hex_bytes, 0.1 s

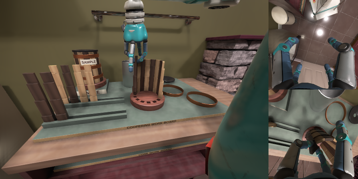R 8 57 392, 4 97 25, 96 2 -26, 2, tips 0 -8 120, 79 0 121, 0 8 120, -76 0 121. L -420 -27 -187, 0 100 1, 96 0 -28, 102, tips 0 58 123, 58 0 123, 0 -58 123, -58 0 123. Base. Head -46 26. Camera 255, 0 43 90, 100 0 0

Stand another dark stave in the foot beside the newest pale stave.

7FA800829800800800FFF800800800800800800800800800800800800800800800800800800305800800800800800800800800800800800800800800800800800
